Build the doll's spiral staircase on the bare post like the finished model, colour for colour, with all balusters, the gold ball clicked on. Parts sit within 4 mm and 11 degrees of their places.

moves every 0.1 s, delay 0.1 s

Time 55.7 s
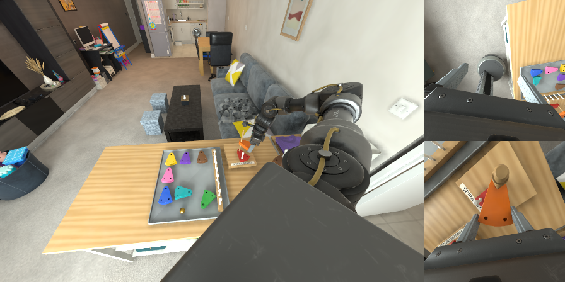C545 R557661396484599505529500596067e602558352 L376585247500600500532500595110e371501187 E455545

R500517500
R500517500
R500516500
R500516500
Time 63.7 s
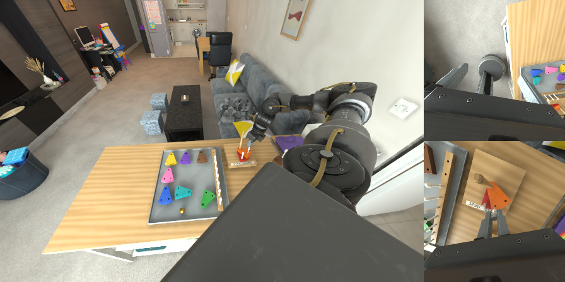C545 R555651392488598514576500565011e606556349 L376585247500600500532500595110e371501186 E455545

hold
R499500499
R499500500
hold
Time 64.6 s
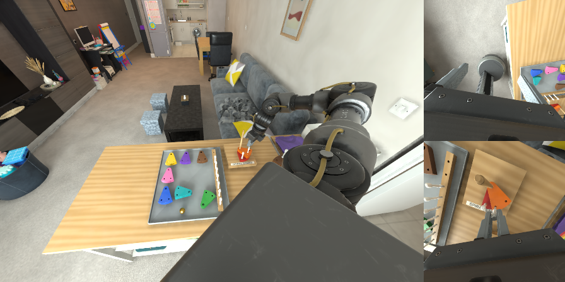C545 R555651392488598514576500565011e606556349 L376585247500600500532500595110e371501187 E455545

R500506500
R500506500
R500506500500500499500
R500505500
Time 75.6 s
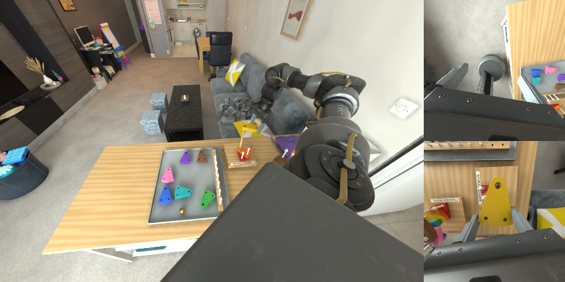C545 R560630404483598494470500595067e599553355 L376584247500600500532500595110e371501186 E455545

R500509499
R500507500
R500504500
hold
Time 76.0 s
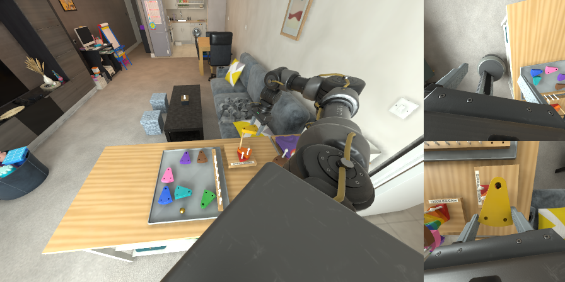C545 R560634404483598494470500595067e599554355 L376584247500600500532500595110e371501186 E455545

R500501500
hold
hold
hold
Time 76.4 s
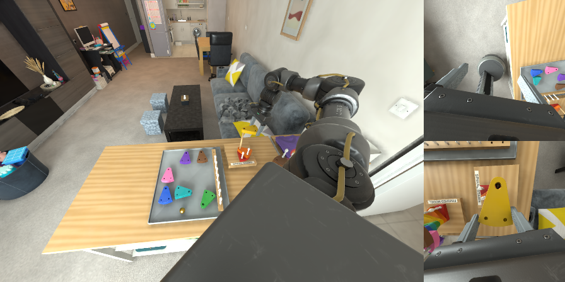C545 R560634404483598494470500595067e599554355 L376584247500600500532500595110e371501186 E455545

R500506499
R500512499
R500516500
R501516500
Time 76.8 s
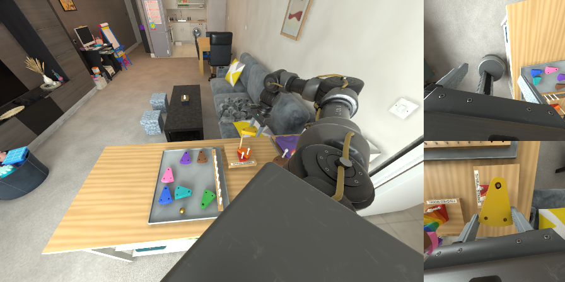C545 R560636404483598495470500596067e599554355 L376584247500600500532500595110e371501187 E455545

R500516500
R500515500
R500515500
R501515499
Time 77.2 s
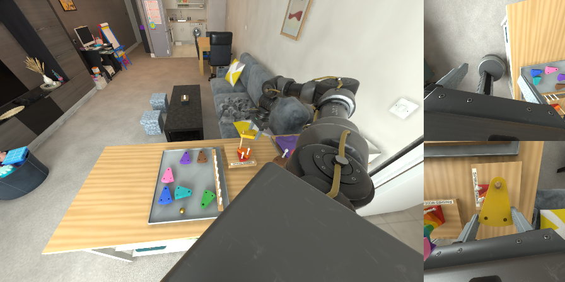C545 R560643404483598494470500595067e597555356 L376584247500600500532500595110e371501186 E455545

R500516499
R500516500
R500515500
R500515500
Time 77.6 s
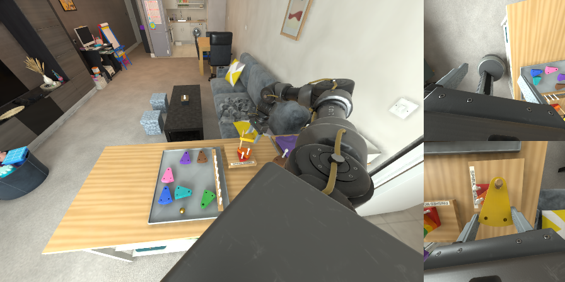C545 R560650404483598495470500596067e596557357 L376584247500600500532500595110e371501186 E455545

R500516500
R500515500
R500515499
R500515500
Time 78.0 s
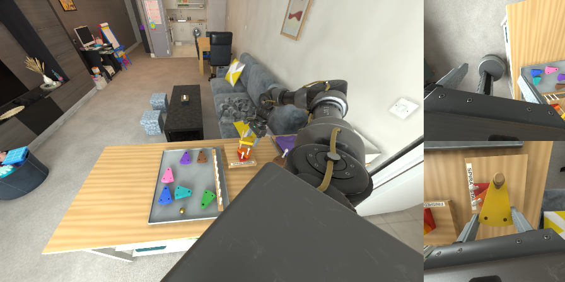C545 R560656404483598494470500595067e594558358 L376584247500600500532500595110e371501186 E455545

R500516500
R500516500
R500516499
R500515499
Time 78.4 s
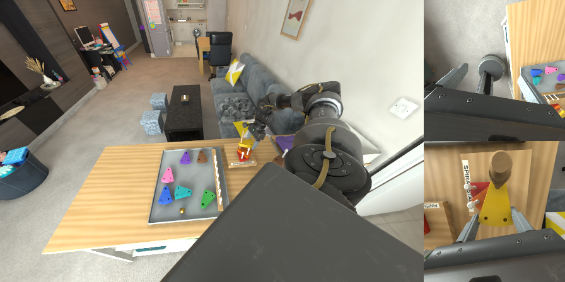C545 R560663404483598494470500595067e592561359 L376584247500600500532500595110e371501186 E455545

R501514500
R501512500
R500509500
R500505500
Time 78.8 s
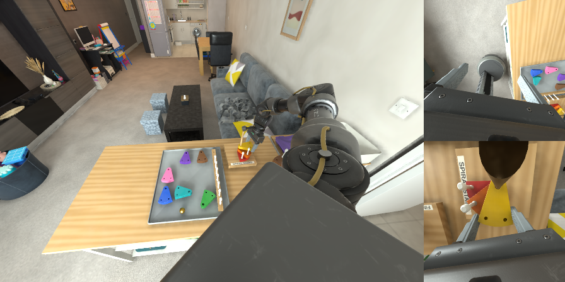C545 R560669404483598494470500595067e590563360 L376584247500600500532500595110e371501186 E455545

R500502500
R500501499500500500515
R500500499
hold
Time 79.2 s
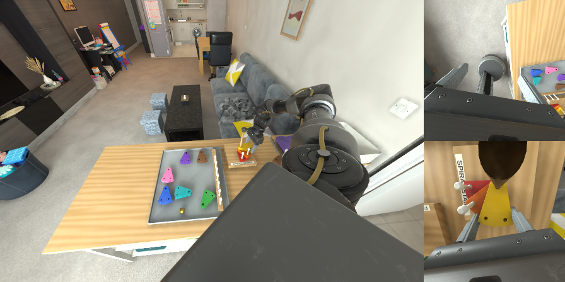C545 R560671404483598494470500595067e589564361 L376584247500600500532500595110e371501186 E455545

hold
hold
hold
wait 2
R500486500
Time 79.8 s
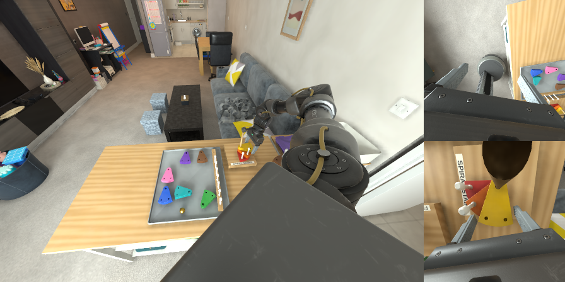C545 R560671403483598494470500595082e589564361 L376584247500600500532500595110e371501186 E455545

R499472500
R496456498
R492447496
R488440495500501500500
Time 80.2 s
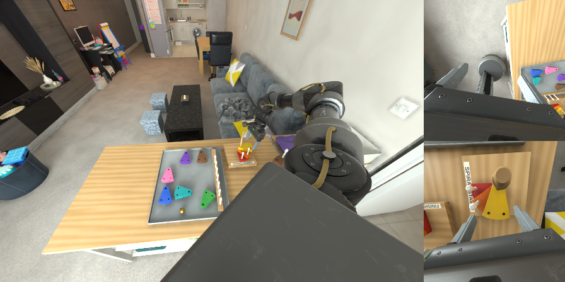C545 R559658403483598495470500595082e593560358 L376584247500600500532500595110e371501186 E455545

R485440494
R485447494
R487456495
R487463496499500500460e498490502
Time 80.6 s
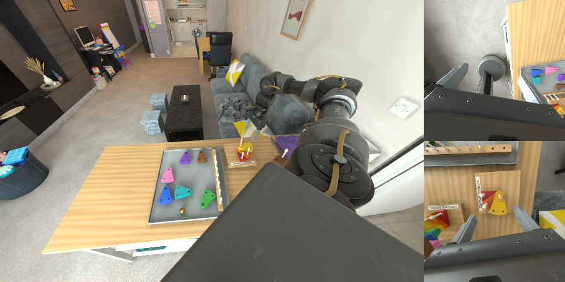C545 R554635401483598495471500596082e598555356 L376584247500600500532500595110e371501187 E455545

R472473491500501500460e492489506 Le500498500
R454486484500501499460
R447508481500501499460
R449527481499501500467
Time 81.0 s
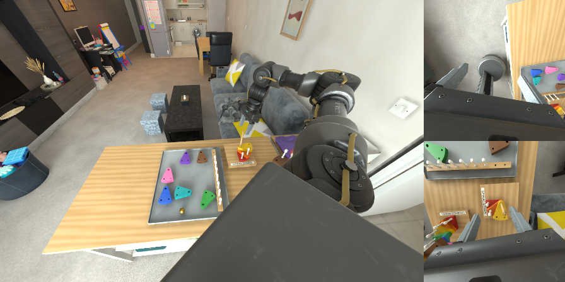C545 R540626397483599496472499596058e595552358 L376585247500600500532500595110e371501187 E455545

R454542483
R457547485500501501500e470508516 Le501500500
R459548485500501501500
R460546485
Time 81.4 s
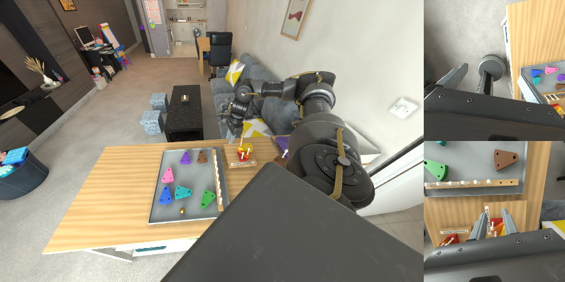C545 R522643390484599495474500596032e584553364 L376585247500600500532500595110e371501186 E455545

R463542486500501500500
R468536488
R477526492
R486517495500501501500
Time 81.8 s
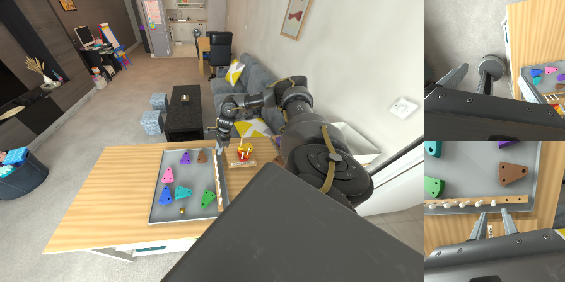C545 R508659384484599495475500597032e571560369 L376585247500600500532500595110e372501187 E455545

R494508498
hold
hold
hold
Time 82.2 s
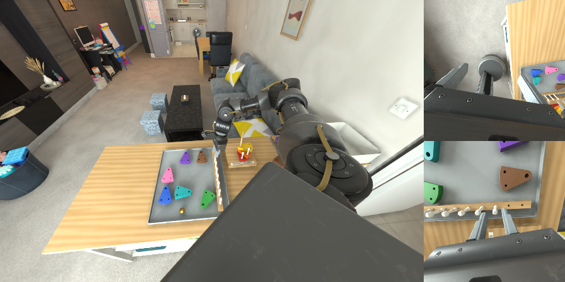C545 R504662384483598495476500597032e566562370 L376585247500600500532500595110e371501186 E455545

hold
R500508500
R500515500
R500518500
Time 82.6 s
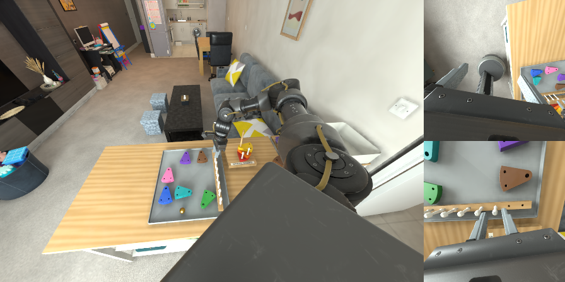C545 R505664384483598495476500597032e567563370 L376585247500600500532500595110e372501187 E455545

R500516501
R500513500
R500509499
R500505500
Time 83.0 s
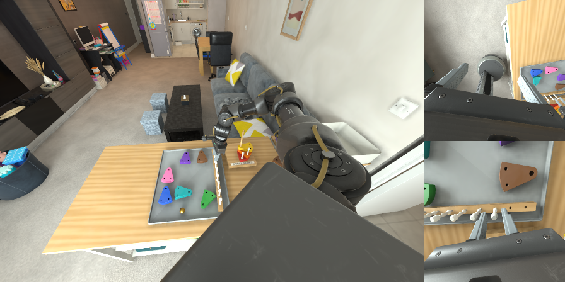C545 R505670384483598495475500597032e564566370 L376585247500600500532500595110e372501186 E455545

hold
hold
R500499500500500500468
hold
R500500499
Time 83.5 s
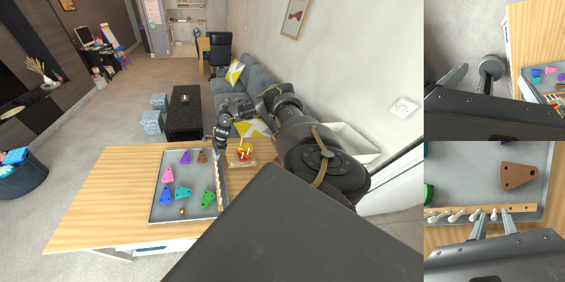C545 R505671384483598496476500597032e564567370 L376585247500600500532500595110e371501186 E455545

hold
hold
hold
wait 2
R501486500e502491501
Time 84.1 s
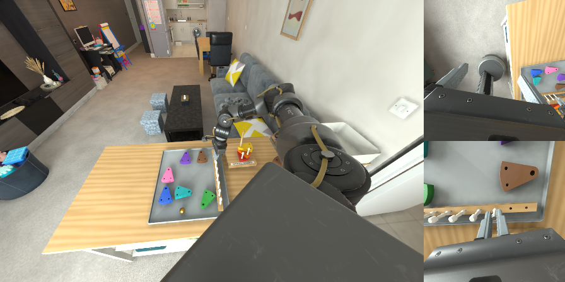C545 R505671384483598496476500597011e564567370 L376585247500600500532500595110e372501187 E455545

R503470501500501500500e509482500
R516457505500505500500
R532452509500509500500
R544451512500511500500
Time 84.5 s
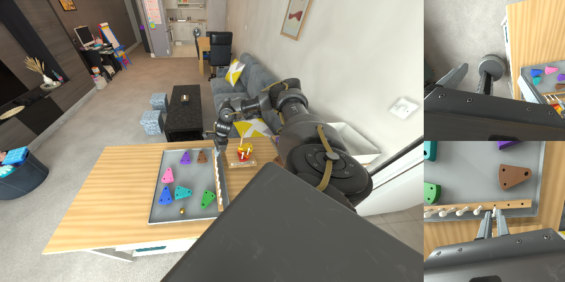C545 R507661384483598496478500598011e569561369 L376585247500600500532500595110e372501186 E455545

R548452513500512500500
R550453514500513499500
R550454515499513499500
R552456516499514499500
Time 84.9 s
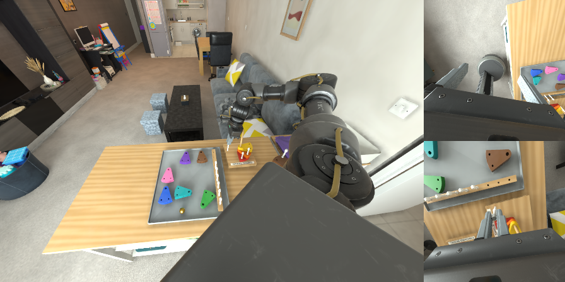C545 R525641390482598500495499600011e588554362 L376585247500600500532500595110e371501187 E455545

R553465515500514500500
R552493515500514500500
R549522514500513500500
R539540512500510499500
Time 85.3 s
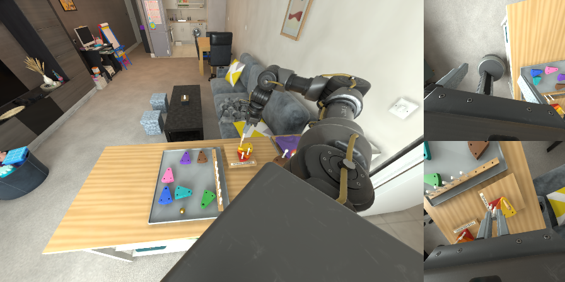C545 R547628396482598503514500599011e602553353 L376585247500600500532500595110e372501187 E455545

R528542509500508499500
R517533506500505500500
R510520503501503500500
R505508501
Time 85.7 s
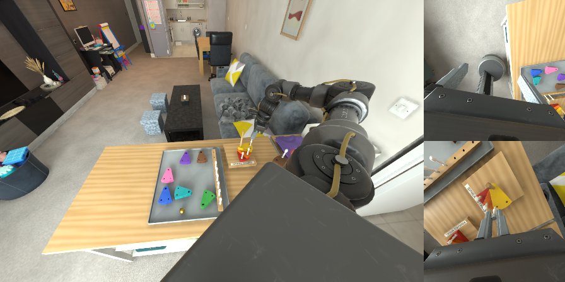C545 R559644399483599504526501597011e604556350 L376585247500600500532500595110e371501186 E455545

hold
R500500499
hold
hold
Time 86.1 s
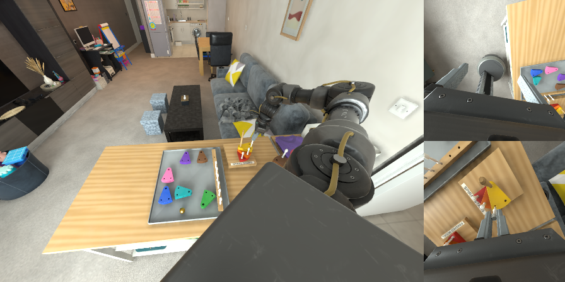C545 R561646400483598505527500596011e605556350 L376585247500600500532500595110e371501187 E455545

R500500500
hold
hold
R500501500
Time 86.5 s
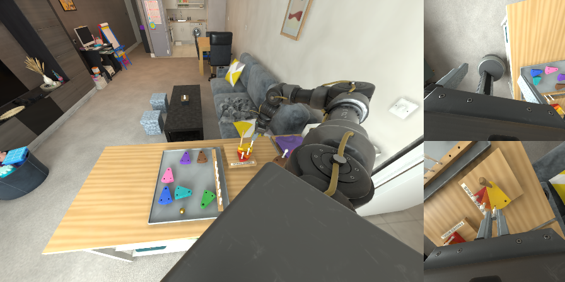C545 R561646400483598505527500596011e605556350 L376585247500600500532500595110e372501186 E455545

R500503500
R500505500500500499500
R500506500
R499506500
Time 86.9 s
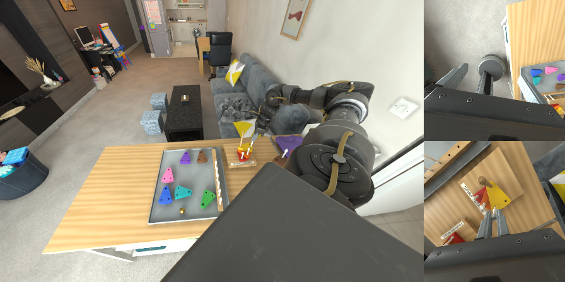C545 R561647400484599505527500596011e604556350 L376585247500600500532500595110e371501187 E455545

R499505499
R500505499
R501505500
R500506500
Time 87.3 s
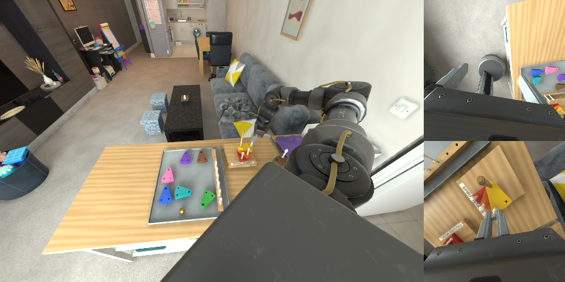C545 R561650400484599505527500596011e604556351 L376585247500600500532500595110e371501187 E455545

R499506500
R500505500
R500505500
R500505500
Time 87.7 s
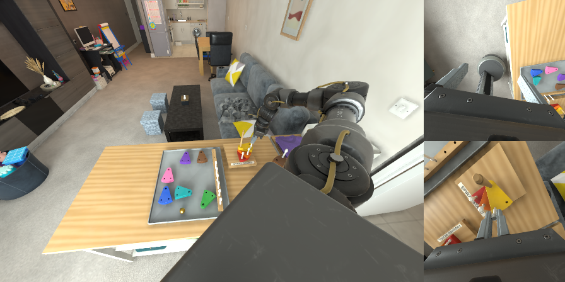C545 R561652400484599505527500596011e603557351 L376585247500600500532500595110e371501186 E455545

R500506499
R500506499
R499505500
R500505500
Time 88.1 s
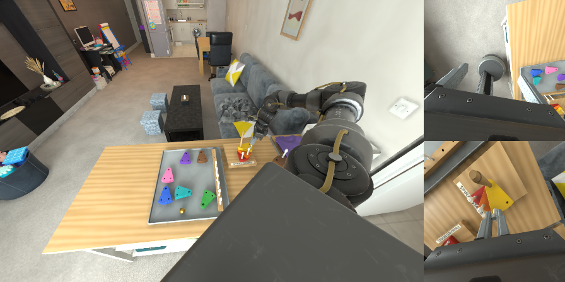C545 R561655400484599505527500596011e603557352 L376585247500600500532500595110e371501187 E455545

R500505500
R500506500
R500506500
R500504500
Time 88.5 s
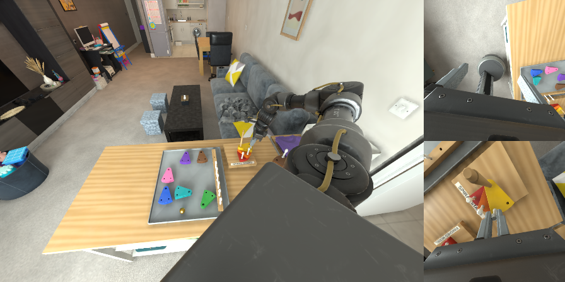C545 R561657400484599505527500596011e601558353 L376585247500600500532500595110e371501187 E455545

hold
R500500500500500500518
hold
hold
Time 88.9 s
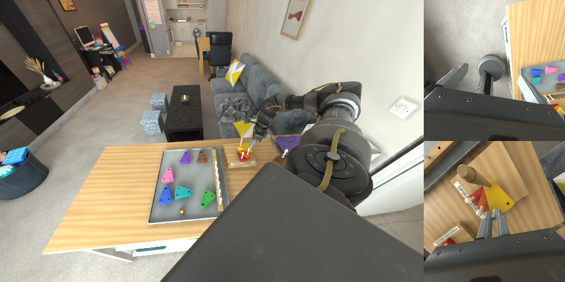C545 R561658400484599505527500596011e601558353 L376585247500600500532500595110e371501186 E455545

hold
hold
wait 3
R500486499
R499471498
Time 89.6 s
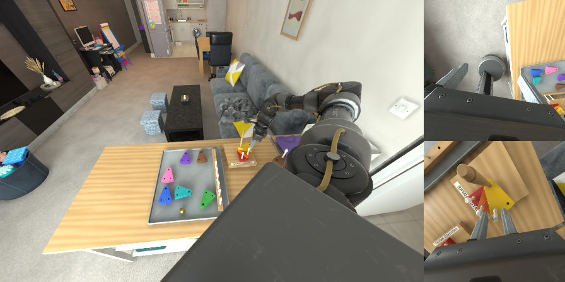C545 R561658400484599505527500596029e601558353 L376585247500600500532500595110e371501187 E455545

R492456492
R486448484
R481443479
R477445475499500500540
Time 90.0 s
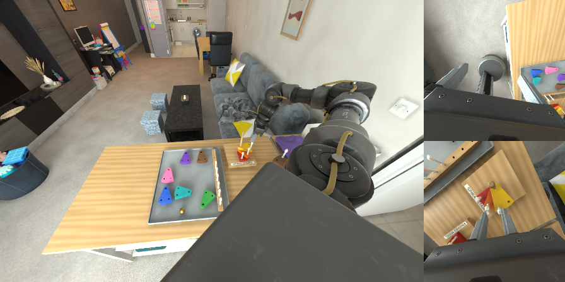C545 R557642397484599505527499596029e606555349 L376585247500600500532500595110e371501186 E455545

R468462467499499500540
R459484460499499500540
R452507463499499499540
R449523470499499500540
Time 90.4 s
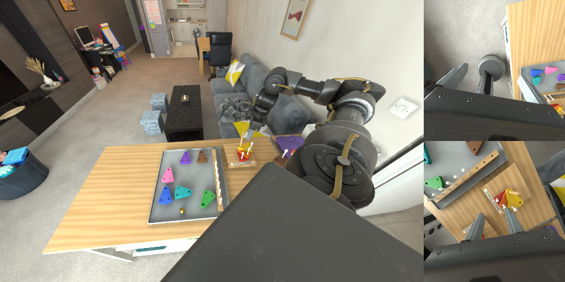C545 R545626384484599505526499596052e606554349 L376585247500600500532500595110e371501187 E455545

R447533473499499500540e464499527 Le501500500
R448535471499500501527
R451532467500500501500
R455531459
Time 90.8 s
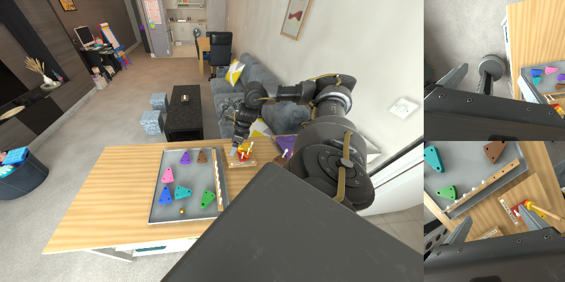C545 R524637372484599505526500597108e593553359 L376584247500600500532500595110e372500186 E455545

R457530455
R459528454500499501500e443513521
R462528452e438517517
R465530450e434522513
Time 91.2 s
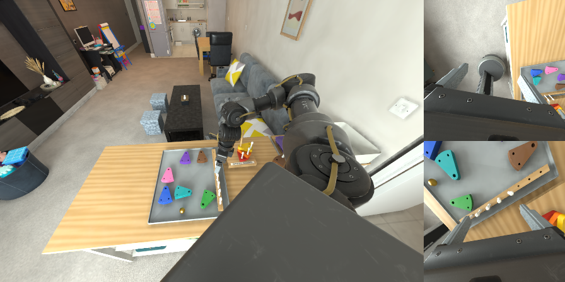C545 R507649355484599505525500597108e571558369 L376584247500600500532500595110e372500187 E455545

R470535451
R476540455
R484540464
R489537472
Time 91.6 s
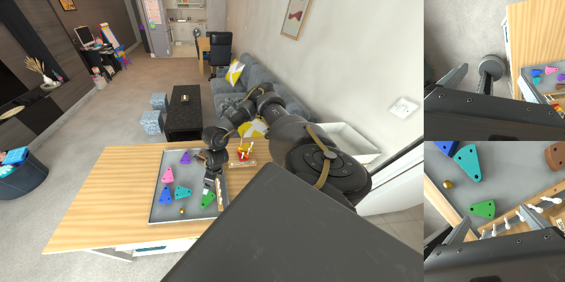C545 R494664336484599505525500597108e546569373 L376585247500600500532500595110e372500187 E455545

R493527482500499501500
R496518488
R498508495
hold
